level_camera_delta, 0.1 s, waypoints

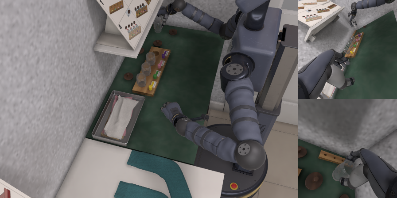R -5 1259 1565, -14 98 10, -81 -17 56, 45, tips 15 16 124, 24 75 125, 6 76 125, -10 43 56, -22 42 51. L 54 1216 848, -11 94 33, 29 35 -89, 40, tips 15 -19 124, 21 -74 125, 4 -74 126, -13 -75 122, -28 -77 110. Base. Camera 1372, -4 79 61, 100 5 0

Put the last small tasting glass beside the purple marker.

R496501465500496500486t501514498i498493499m500493498r500499500l500500500 L500500500500500500499t500499500i500501500m500500500l500500500 B500500500
